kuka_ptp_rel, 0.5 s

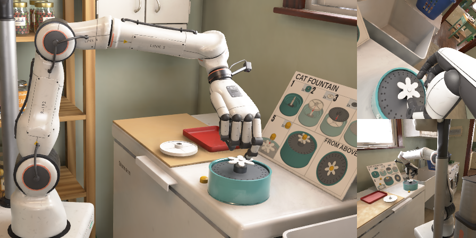R joints -13 3 96 -63 87 58, 603 -3 118, 2 0 -100, 47 -88 1, 36, tips 22 27 164, 21 106 165, 9 62 105, -14 57 94, -30 55 85. Torso joints 306. Base. Camera 441 -1340 596, 0 96 -28, 100 2 4

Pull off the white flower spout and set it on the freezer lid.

PTP_REL {A1 0.06, A2 0.70, A3 2.82, A4 1.14, A5 -4.15, A6 3.41}
GRIP(27.1)
SET_thumb({thumb_x 2.0, thumb_y 8.7, thumb_z -9.4})
SET_index({index_x 1.3, index_y -7.7, index_z -8.8})
